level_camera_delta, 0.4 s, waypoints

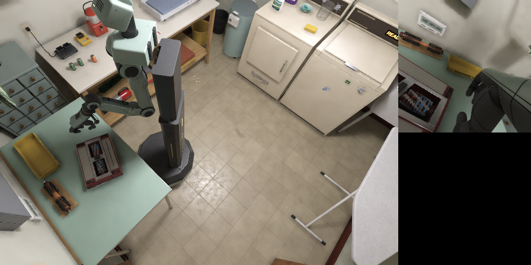R -632 1206 599, -3 100 0, -93 -3 -37, 26, tips 22 25 129, 22 88 131, 7 52 89, -13 48 80. Base. Camera 1359, 6 89 45, 100 -6 0

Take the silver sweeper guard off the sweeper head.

R570522360499492500501t500500500i500500500m500500501r501500500 B500500500
